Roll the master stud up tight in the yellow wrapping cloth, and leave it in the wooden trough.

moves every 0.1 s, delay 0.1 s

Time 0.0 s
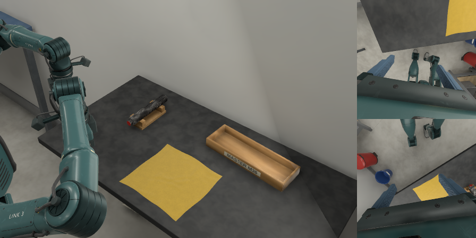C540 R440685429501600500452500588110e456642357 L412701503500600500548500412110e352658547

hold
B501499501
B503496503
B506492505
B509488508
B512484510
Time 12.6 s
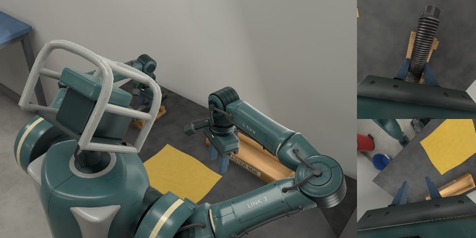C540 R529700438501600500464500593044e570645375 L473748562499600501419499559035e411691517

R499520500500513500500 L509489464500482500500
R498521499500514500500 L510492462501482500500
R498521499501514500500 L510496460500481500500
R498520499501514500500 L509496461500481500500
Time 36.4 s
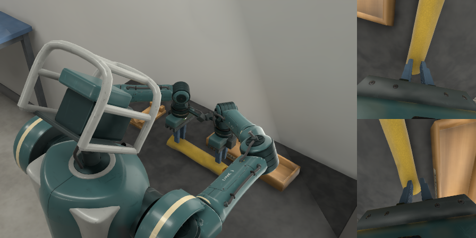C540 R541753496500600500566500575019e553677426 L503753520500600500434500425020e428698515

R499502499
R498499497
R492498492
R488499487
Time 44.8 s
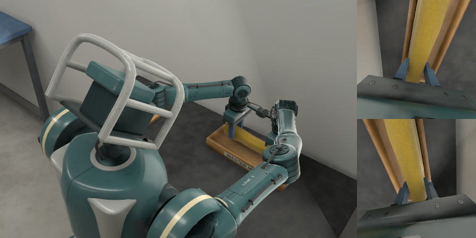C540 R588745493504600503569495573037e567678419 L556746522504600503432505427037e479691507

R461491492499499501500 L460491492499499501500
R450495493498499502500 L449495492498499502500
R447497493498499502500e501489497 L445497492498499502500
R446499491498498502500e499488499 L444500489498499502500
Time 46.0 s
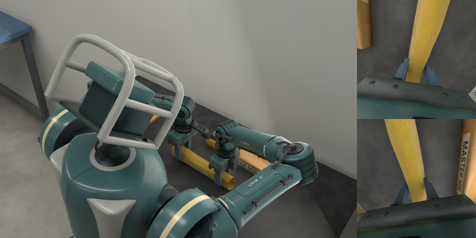C540 R538755471501600500567499575037e572670411 L505755499500600500434500425037e433701524

R487506485 L487506485
R489504488 L490505488
R489504488 L490504489
R490502489 L490502489
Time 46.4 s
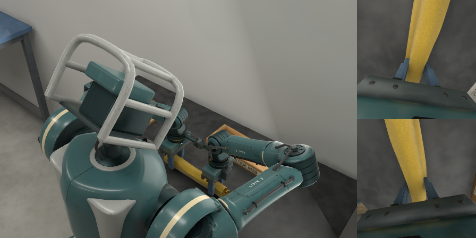C540 R533758465501600500567499575037e573671410 L500759494500600500434500425037e430703524

R490501489 L491501489
R491500490 L492500491
R492501491500499501500 L493501492e498499500
R495503494 L495503494e499499500
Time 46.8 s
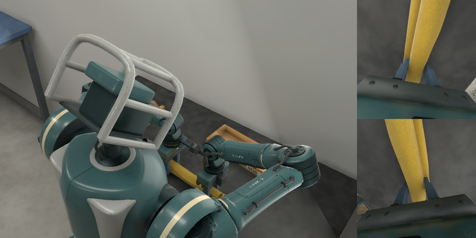C540 R530760461500600500567500575037e573671410 L496760490500600500433500425037e429704524

R497504497 L498504497e499501500
L499502499e499501500
R499499499
L500499500
hold
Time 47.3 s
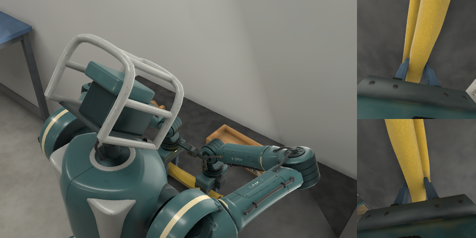C540 R529761460500600500566500575037e573672410 L495762489500600500433500425037e428704524

R500497500 L500497500
hold
hold
hold
R500500499500500500513 L500500500500500500513
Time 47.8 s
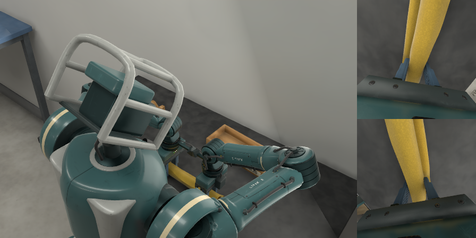C540 R529761460500600500566500575037e573672410 L495761489500600500434500425037e428704524

L500501500
R499500499
hold
hold
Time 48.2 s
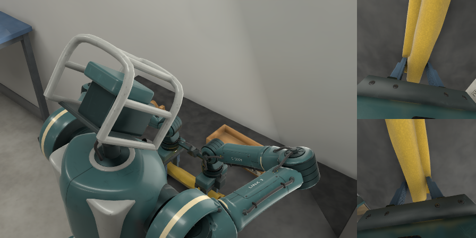C540 R529761460500600500566500575050e573672410 L496761489500600500434500425050e428704524

R500500500
R500498500 L500499499
R500493500 L500494500
R500488500 L500488500
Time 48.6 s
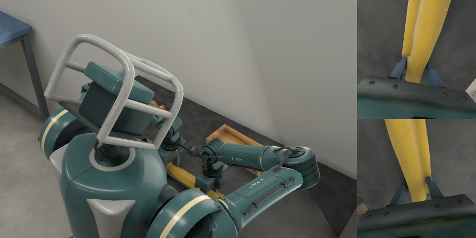C540 R529761460500600500566500575050e573672410 L495761489500600500434500425050e429704524

R500481500 L500481500
R499475500 L499474499
R497478498 L497477497
R496485495 L496485496
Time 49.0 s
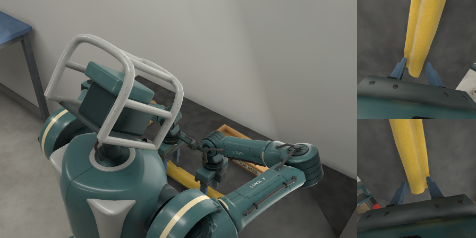C540 R528751460500600500566500575050e574667408 L495751488500600500433500425050e429700525

R497493496 L497493496
hold
hold
hold
hold
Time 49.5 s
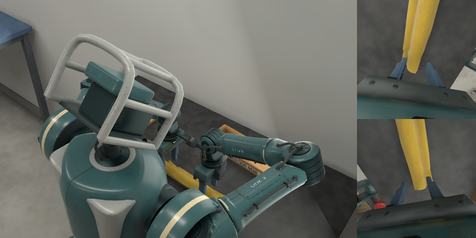C540 R527750459500600500566500575050e574666407 L494750487500600500434500425050e429700525

hold
R500501501 L501501501
hold
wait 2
R502500502500500500470 L502500502500500500470
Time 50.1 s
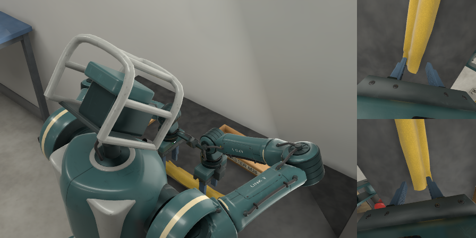C540 R527750459500600500566500575050e574666407 L494750488500600500433500425050e429700525

R504501505 L504501505
R508502509 L507502508
R510503511 L509503510
R509505509 L508505509
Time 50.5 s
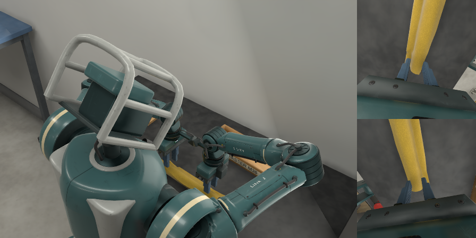C540 R530751462500600500566500575020e574667408 L497751491500600500433500425022e430700525

R506507506 L505507506
R503508503 L502508503
R500507501 L501507501
L500504500
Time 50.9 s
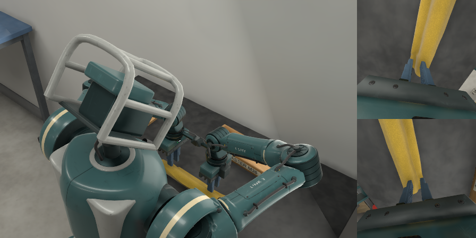C540 R532753464500600500566500575020e573669409 L498753492500600500433500425020e430701524

hold
hold
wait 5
R499503498 L498503498
R496503495 L496504495
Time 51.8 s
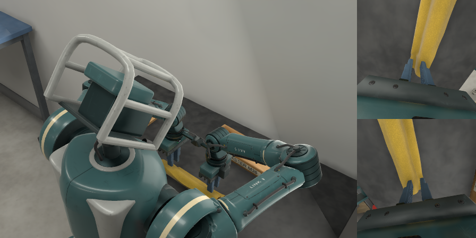C540 R532753464500600500566500575020e573669409 L498753492500600500433500425020e430701524

R493503491 L492504491
R490504488 L489504488
R488505485e499495500 L487505486
R486506483e499497501 L485506484
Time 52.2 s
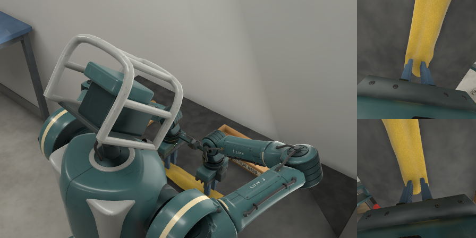C540 R528753459500600501566500575020e573668408 L494753488500600500433500425020e428702524

R485505482e499499501 L484505483
R486502483 L485503484
R486501483 L485501484
R487502485 L486502485
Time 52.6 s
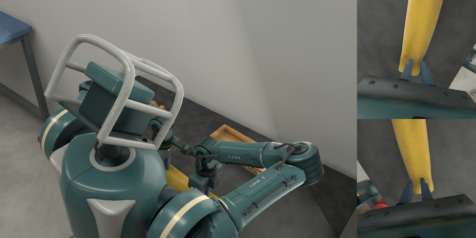C540 R522753452500600501566499575020e573667408 L488753481501600500434501425020e426703524

R491503489 L490503489
R494503493 L494503493
R497503496 L497503497
hold
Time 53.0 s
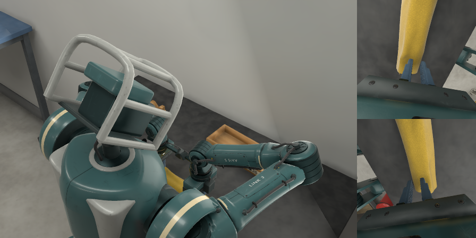C540 R519753449500600501566499575020e573666408 L486753478500600500434501425020e426703524

hold
R502503501 L501503502
R504503504 L503503505
R508504508 L507504509
R511504511 L510504512
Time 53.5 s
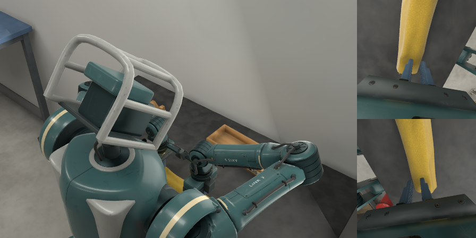C540 R520753450500600501566499575020e573667408 L487753479500600500433500425020e426703524

R514504514 L512504515
R515504517 L514504518
R516503518 L515503519e505495501
R517501518 L516501518
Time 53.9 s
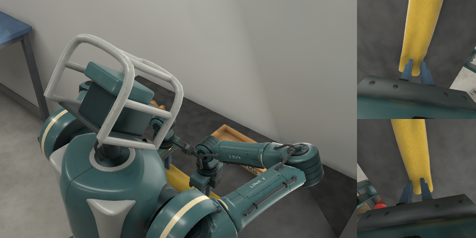C540 R526754457500600500566500575020e573668408 L492754485500600500433500425021e428702524

R516502517 L515502517
R514504514 L513504515
R510504510 L509505511
R506504506 L505504507
